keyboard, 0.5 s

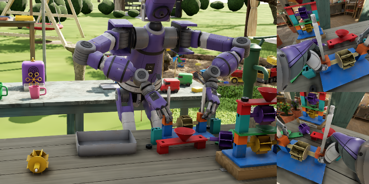R 150 571 1715, 38 91 14, 36 0 -93, 28, tips 15 24 125, 24 67 125, 7 67 126, -10 40 66. L 325 570 1782, -38 91 -15, -36 0 93, 28, tips 15 -25 125, 24 -68 126, 6 -68 125, -10 -40 66. Base. Camera 665, 1 25 97, 100 -4 0

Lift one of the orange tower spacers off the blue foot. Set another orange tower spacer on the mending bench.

R> r7 x17 thumb 2 22 -6 index -1 -8 -2 middle -1 -11 -4 ring 0 0 -3 L> r6 x17 thumb 2 -18 -6 index -1 13 -3 middle 0 7 -3 ring 0 0 -5
